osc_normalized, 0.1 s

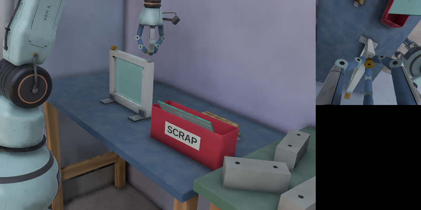R 407 154 265, 1 1 -100, -98 -17 -1, 21, tips 0 -16 146, 16 10 146, -17 10 146. Base. Camera -85 -907 512, 42 83 -36, 90 -43 5

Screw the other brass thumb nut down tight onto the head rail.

[-0.005, 0.000, -0.012, 0.000, 0.000, 0.000, 0.92, 0.000, 0.000, 0.000, 0.000, 0.000, 0.000, 0.000, 0.000, 0.000, 0.000, 0.000, 0.000]
